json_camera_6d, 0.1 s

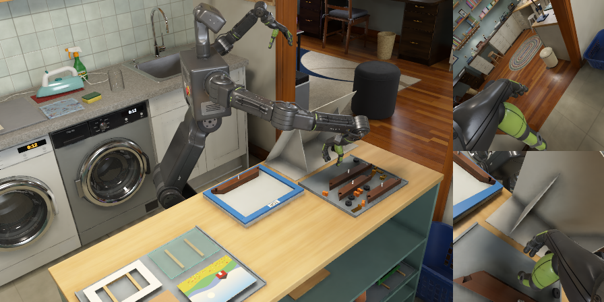R 438 41 1837, 6 86 50, -60 -37 71, 37, tips 15 20 124, 24 73 125, 6 73 125, -10 40 66, -21 39 60. L 288 -566 2382, 6 86 50, -96 18 -20, 96, tips 15 12 123, 21 -106 124, 4 -106 125, -13 -107 122, -28 -104 102. Base. Camera 1061, -6 -86 -50
{"right": {"position": [0.438, 0.041, 1.837], "rotation": [-0.796, 0.345, -0.497, -0.602, -0.372, 0.707], "gripper": 0.037, "thumb": [0.015, 0.020, 0.124], "index": [0.024, 0.073, 0.125], "middle": [0.006, 0.073, 0.125], "ring": [-0.010, 0.040, 0.066], "little": [-0.021, 0.039, 0.060]}, "left": {"position": [0.288, -0.566, 2.382], "rotation": [0.257, 0.474, -0.842, -0.965, 0.176, -0.196], "gripper": 0.096, "thumb": [0.015, 0.012, 0.123], "index": [0.021, -0.106, 0.124], "middle": [0.004, -0.106, 0.125], "ring": [-0.013, -0.107, 0.122], "little": [-0.028, -0.104, 0.102]}, "base": [0.000, 0.000, 0.000]}

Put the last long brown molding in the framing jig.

{"right": {"position": [0.441, 0.040, 1.834], "rotation": [-0.855, 0.303, -0.421, -0.515, -0.406, 0.755], "gripper": 0.037, "thumb": [0.015, 0.020, 0.124], "index": [0.024, 0.073, 0.125], "middle": [0.006, 0.073, 0.125], "ring": [-0.010, 0.040, 0.066], "little": [-0.021, 0.039, 0.060]}, "left": {"position": [0.288, -0.566, 2.383], "rotation": [0.257, 0.474, -0.842, -0.965, 0.177, -0.195], "gripper": 0.096, "thumb": [0.015, 0.012, 0.123], "index": [0.021, -0.106, 0.124], "middle": [0.004, -0.106, 0.125], "ring": [-0.013, -0.107, 0.122], "little": [-0.028, -0.104, 0.102]}, "base": [0.000, 0.000, 0.000]}
